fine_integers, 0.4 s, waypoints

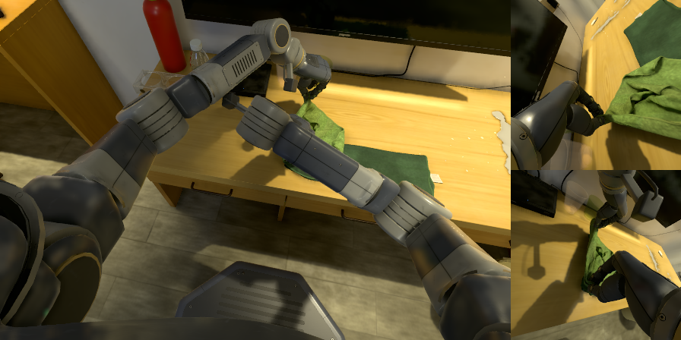R 472 14 581, 0 0 -100, 88 -48 0, 0, tips 16 36 124, 22 50 125, 8 47 126, -12 47 121, -28 49 109. L 671 -35 581, 19 -3 -98, -31 95 -9, 0, tips 15 -31 124, 21 -46 124, 7 -46 125, -13 -47 122, -27 -49 109. Camera 99 13 1104, 49 10 -87, 20 -98 0
47210,1431,58103,-27013,-16022,-41,0,1635,3626,12442,2157,4966,12546,762,4726,12565,-1242,4664,12147,-2782,4876,10935,67067,-3457,58077,-4773,29155,-976,0,1540,-3138,12395,2065,-4566,12401,730,-4558,12470,-1284,-4666,12201,-2712,-4881,10948

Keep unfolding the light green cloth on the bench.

47178,3119,55320,-27177,-15760,0,0,1928,6932,10915,1863,2963,11614,524,3832,12083,-1242,4663,12149,-2775,4872,10936,67257,-562,55276,-4795,29156,-955,0,1831,-6245,11087,1874,-3054,11620,538,-3807,12055,-1284,-4659,12201,-2705,-4877,10948
